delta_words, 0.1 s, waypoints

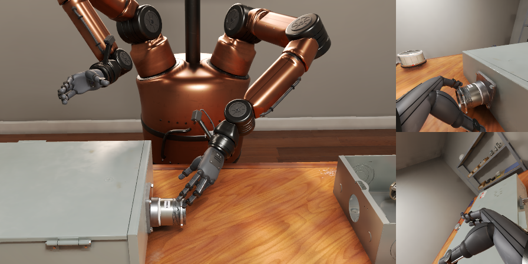R -262 343 943, 35 -5 -94, -93 11 -35, 81, tips 13 -10 103, 18 89 104, 3 90 105, -11 90 102. L -37 546 835, -71 71 -4, -5 0 100, 81, tips 13 10 103, 20 -89 104, 4 -96 104, -8 -34 55. Camera 634, 0 44 90, 100 0 0

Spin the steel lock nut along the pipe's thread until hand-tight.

R away 1 L left 3 down 16 away 45 tipaway 1 cw 1t500501500i500500500m502511502r500500500
